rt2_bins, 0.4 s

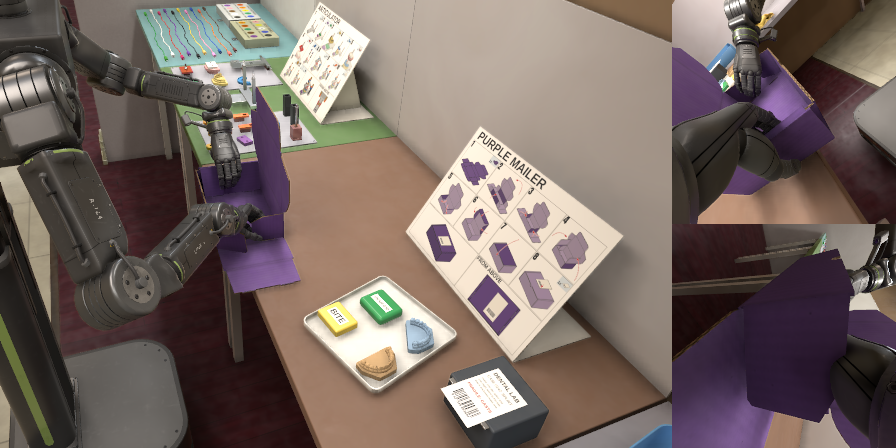R 437 -102 15, 67 -4 -74, 9 100 3, 0, tips 12 33 104, 16 42 104, 1 42 105, -10 43 102, -24 43 92. L 410 128 36, -3 -2 -100, 2 100 -2, 35, tips 13 -22 105, 18 -69 105, 3 -70 105, -10 -70 102, -23 -64 91. Base. Camera 164 -1087 807, 35 73 -59, 92 -39 6

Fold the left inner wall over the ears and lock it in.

0 129 128 128 135 161 129 255 128 128 128 128 128 128 128 128 128 128 128 128 128 128 128 128 128 128 128 128 128 161 128 125 128 128 128 128 128 128 128 128 128 128 128 128 128 128 128 128
